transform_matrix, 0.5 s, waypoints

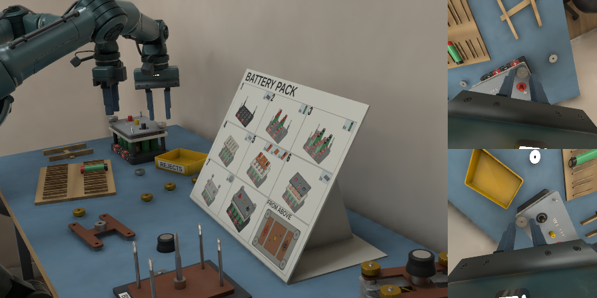R 531 46 118, 0 0 -100, -92 38 0, 30. L 454 194 119, -1 0 -100, 65 76 0, 30. Base. Camera -33 -1374 485, 44 85 -29, 88 -48 -5
right matrix: -0.384 -0.923 -0.003 0.531 -0.923 0.384 0.000 0.046 0.001 0.003 -1.000 0.118; gripper: 0.030
left matrix: -0.764 0.645 -0.007 0.454 0.645 0.764 0.005 0.194 0.008 -0.001 -1.000 0.119; gripper: 0.030
base: 0.000 0.000 0.000

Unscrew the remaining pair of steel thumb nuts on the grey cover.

right matrix: -0.380 -0.925 0.001 0.533 -0.925 0.380 0.000 0.045 -0.001 -0.001 -1.000 0.099
left matrix: -0.765 0.643 -0.002 0.454 0.643 0.765 -0.005 0.195 -0.002 -0.005 -1.000 0.099
